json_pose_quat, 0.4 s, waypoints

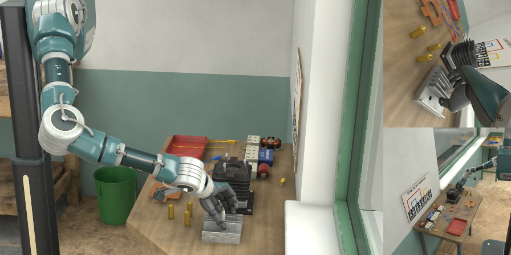R 510 -306 40, 48 -5 -88, 11 99 0, 42, tips 15 20 124, 21 76 126, 4 77 126, -12 73 122, -28 71 110. Base. Camera 475 -1678 829, -3 93 -36, 100 4 0
{"arm": {"position": [0.510, -0.306, 0.040], "rotation": [0.246, 0.052, 0.968, -0.012], "gripper": 0.042, "thumb": [0.015, 0.020, 0.124], "index": [0.021, 0.076, 0.126], "middle": [0.004, 0.077, 0.126], "ring": [-0.012, 0.073, 0.122], "little": [-0.028, 0.071, 0.110]}, "base": [0.000, 0.000, 0.000]}

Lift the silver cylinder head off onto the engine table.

{"arm": {"position": [0.510, -0.306, 0.037], "rotation": [0.246, 0.048, 0.968, -0.010], "gripper": 0.033, "thumb": [0.015, 0.019, 0.124], "index": [0.021, 0.077, 0.126], "middle": [0.003, 0.077, 0.126]}}
